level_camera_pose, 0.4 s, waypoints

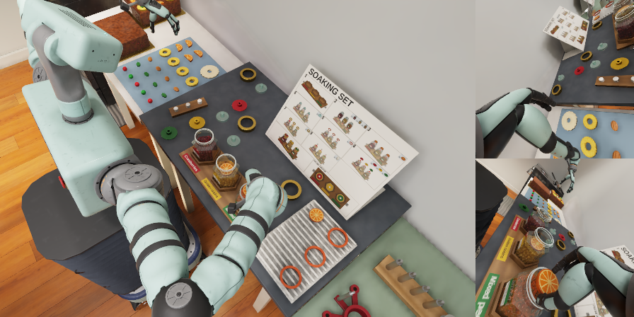R 54 767 385, 0 100 6, -10 -6 99, 27, tips 13 12 104, 12 65 106, 5 37 57. L -260 692 1005, 0 100 0, -100 0 7, 75, tips 12 5 104, 18 -83 105, 3 -83 105. Base. Camera 1745, 2 84 54, 100 -2 0
R513692346500600506490494599027t500500500i500500500m500500500 L435673501500600500400500507075t500500500i500500500m500500500 B500500500

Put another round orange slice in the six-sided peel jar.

R514692346500600506490494599030t500497500i500503500 Lt500501501
